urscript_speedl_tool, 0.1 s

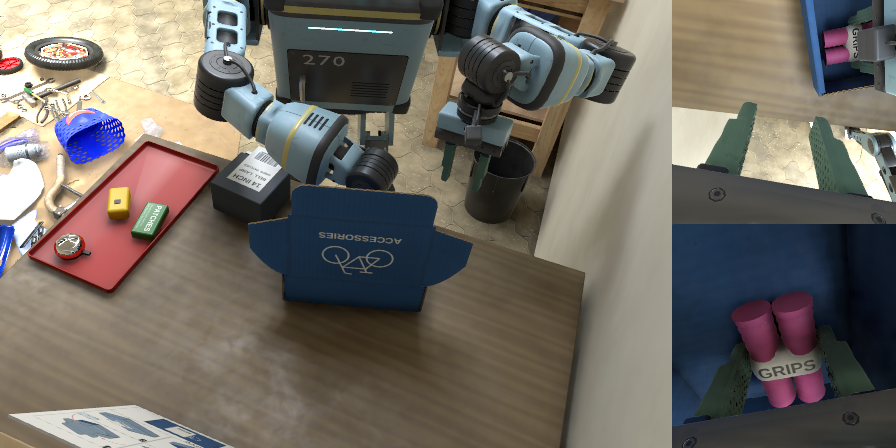R 130 886 734, 17 99 -2, 9 0 100, 53. L 252 704 766, -1 99 -14, -88 5 47, 44. Base. Camera 906, 4 73 68, 100 -5 0

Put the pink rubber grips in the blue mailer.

speedl(in_tool([0.011, 0.002, -0.002, 0.00, 0.00, 0.00]), a=5) # right
rq_move(107) # right
speedl(in_tool([0.000, 0.000, 0.000, 0.00, 0.00, 0.00]), a=5) # left
rq_move(152) # left
set_base([0.000, 0.000, 0.00])
